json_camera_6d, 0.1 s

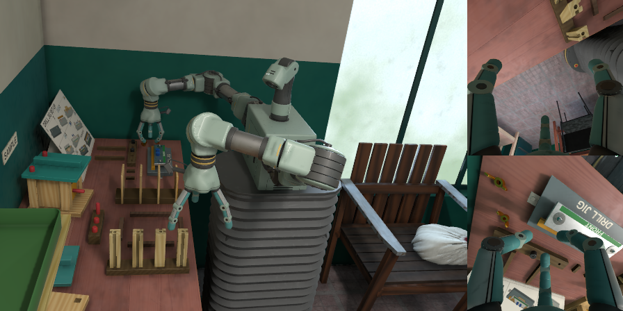R -373 -77 2031, -10 89 44, 17 45 -88, 45, tips 0 -32 146, 26 15 147, -26 15 147. L -90 153 1162, -10 89 44, -18 -45 87, 142, tips 0 82 147, 71 -41 147, -71 -41 147. Base. Camera 946, 10 -89 -44
{"right": {"position": [-0.373, -0.077, 2.031], "rotation": [0.981, 0.014, 0.194, 0.167, 0.450, -0.877], "gripper": 0.045, "thumb": [0.000, -0.032, 0.146], "index": [0.026, 0.015, 0.147], "middle": [-0.026, 0.015, 0.147]}, "left": {"position": [-0.090, 0.153, 1.162], "rotation": [-0.978, -0.008, -0.206, -0.180, -0.453, 0.873], "gripper": 0.142, "thumb": [0.000, 0.082, 0.147], "index": [0.071, -0.041, 0.147], "middle": [-0.071, -0.041, 0.147]}, "base": [0.000, 0.000, 0.000]}

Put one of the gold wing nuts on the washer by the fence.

{"right": {"position": [-0.384, -0.083, 2.050], "rotation": [0.995, 0.095, 0.031, -0.014, 0.439, -0.898], "gripper": 0.046, "thumb": [0.000, -0.031, 0.146], "index": [0.026, 0.016, 0.147], "middle": [-0.027, 0.015, 0.147]}, "left": {"position": [-0.090, 0.153, 1.162], "rotation": [-0.979, -0.007, -0.206, -0.180, -0.453, 0.873], "gripper": 0.142, "thumb": [0.000, 0.082, 0.147], "index": [0.071, -0.041, 0.147], "middle": [-0.071, -0.041, 0.147]}, "base": [0.000, 0.000, 0.000]}
